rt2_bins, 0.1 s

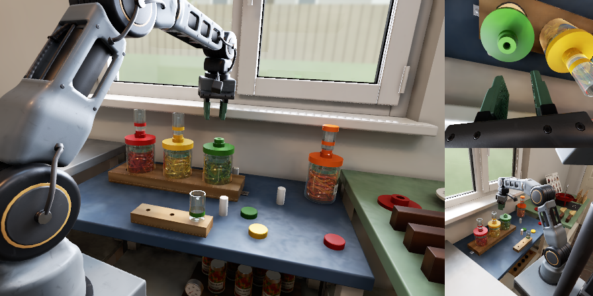R 584 -22 223, 8 7 -99, -59 80 1, 34. Base. Camera -116 -356 338, 88 38 -27, 41 -91 5

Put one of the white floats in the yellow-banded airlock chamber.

0 133 116 120 130 125 142 163 128 128 128
